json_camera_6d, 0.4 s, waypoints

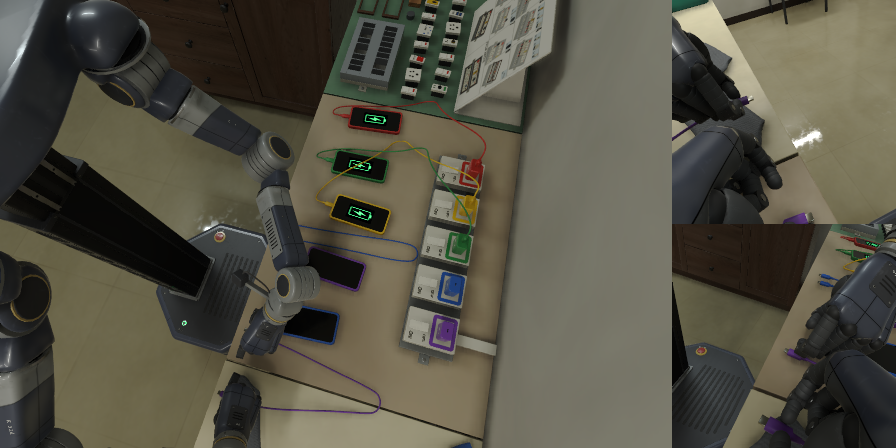R -234 369 797, -36 22 91, 29 -90 33, 2, tips 19 35 106, 18 58 107, 7 46 62, -10 43 55, -22 42 51. L -203 248 857, -38 19 91, 34 -88 32, 17, tips 17 -24 106, 17 -69 108, 6 -44 74, -10 -40 66, -21 -39 59. Base. Camera 920, -4 -36 -93
{"right": {"position": [-0.234, 0.369, 0.797], "rotation": [-0.888, -0.381, -0.258, 0.289, -0.897, 0.334], "gripper": 0.002, "thumb": [0.019, 0.035, 0.106], "index": [0.018, 0.058, 0.107], "middle": [0.007, 0.046, 0.062], "ring": [-0.010, 0.043, 0.055], "little": [-0.022, 0.042, 0.051]}, "left": {"position": [-0.203, 0.248, 0.857], "rotation": [-0.861, -0.433, -0.267, 0.343, -0.881, 0.325], "gripper": 0.017, "thumb": [0.017, -0.024, 0.106], "index": [0.017, -0.069, 0.108], "middle": [0.006, -0.044, 0.074], "ring": [-0.010, -0.040, 0.066], "little": [-0.021, -0.039, 0.059]}, "base": [0.000, 0.000, 0.000]}

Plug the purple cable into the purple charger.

{"right": {"position": [-0.234, 0.369, 0.797], "rotation": [-0.888, -0.382, -0.258, 0.289, -0.897, 0.334], "gripper": 0.000, "thumb": [0.019, 0.047, 0.099], "index": [0.021, 0.048, 0.102], "middle": [0.007, 0.046, 0.062], "ring": [-0.010, 0.043, 0.055], "little": [-0.022, 0.042, 0.051]}, "left": {"position": [-0.203, 0.248, 0.857], "rotation": [-0.861, -0.433, -0.267, 0.343, -0.881, 0.325], "gripper": 0.017, "thumb": [0.017, -0.024, 0.106], "index": [0.017, -0.069, 0.108], "middle": [0.006, -0.044, 0.075], "ring": [-0.010, -0.040, 0.067], "little": [-0.021, -0.039, 0.060]}, "base": [0.000, 0.000, 0.000]}
